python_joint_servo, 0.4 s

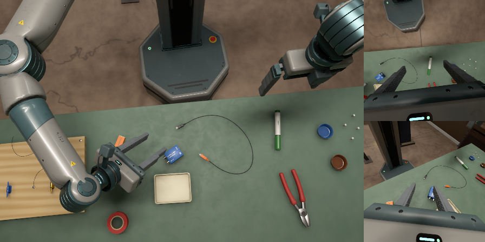R joints 89 35 -97 61 -41 93 -110, 647 -190 944, -43 59 -68, 74 66 10, 60. L joints 101 39 -81 106 -78 103 -112, 571 194 1060, 0 0 -100, 0 100 0, 128. Torso joints 655. Camera 782 -118 1692, -25 3 -97, 15 99 -1
right.servo_j([1.555, 0.612, -1.685, 1.068, -0.720, 1.622, -1.920])
right.gripper.move(0.060)
left.servo_j([1.755, 0.686, -1.412, 1.845, -1.358, 1.794, -1.947])
left.gripper.move(0.128)
torso.move(0.655)

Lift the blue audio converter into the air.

right.servo_j([1.407, 0.490, -1.634, 0.777, -0.570, 1.629, -1.862])
left.servo_j([1.755, 0.687, -1.412, 1.846, -1.357, 1.794, -1.947])
